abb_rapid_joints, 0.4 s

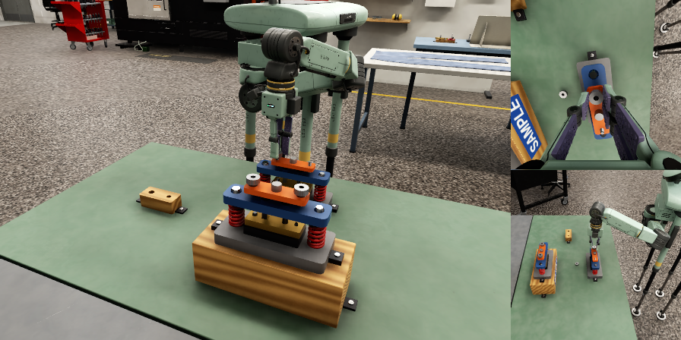R joints -96 109 70 95 69 107 77, 569 339 139, 0 0 -100, -99 -12 0, 22. Torso joints 583. Base. Camera 1247 817 505, -69 -56 -46, -63 77 1
MoveAbsJ [-95.5,108.7,70.4,94.7,68.9,106.8,77.4], vmax, fine, tool0;
g_MoveTo 21.7;
Set_torso [582.8];
Set_base [0.0,0.0,0.0];

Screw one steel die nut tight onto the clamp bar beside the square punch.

MoveAbsJ [-95.2,108.1,70.1,94.8,69.3,107.2,130.8], vmax, fine, tool0;
g_MoveTo 12.1;
Set_base [0.1,0.2,0.0];
